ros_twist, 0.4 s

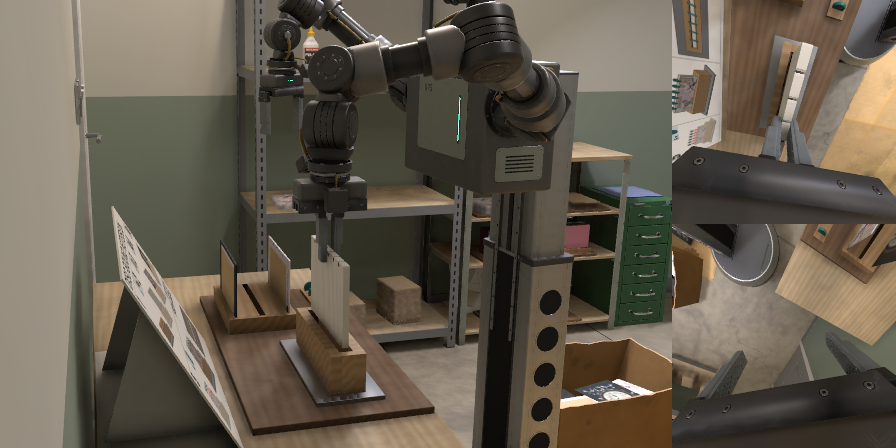R 431 -219 336, 0 0 -100, 82 57 0, 110. L 564 417 213, 0 0 -100, -99 10 0, 10. Base. Camera 1042 1605 578, -37 -90 -24, -93 38 1

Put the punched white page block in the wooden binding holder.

right_twist: {linear: {x: 0.000, y: 0.000, z: 0.000}, angular: {x: 0.00, y: 0.00, z: 0.00}}
right_gripper: {position: 0.110}
left_twist: {linear: {x: 0.000, y: 0.000, z: -0.051}, angular: {x: -0.02, y: -0.02, z: 0.00}}
left_gripper: {position: 0.000}
cmd_vel: {linear: {x: 0.000, y: 0.000}, angular: {z: 0.000}}
